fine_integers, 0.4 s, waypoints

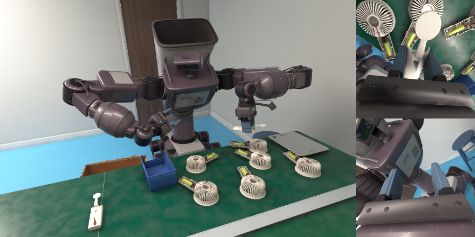R 500 -180 209, -53 84 13, 53 45 -71, 56. L 631 129 147, 16 3 -99, 63 -78 7, 34. Camera 1324 -365 522, -91 23 -36, 27 96 -7
49951,-18020,20866,-11300,-8896,-1621,5564,63052,12931,14687,29321,10422,2486,3438

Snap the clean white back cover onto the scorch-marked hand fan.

50014,-17967,20862,-11281,-8904,-1613,5564,62957,15681,10882,28854,14788,4606,2851
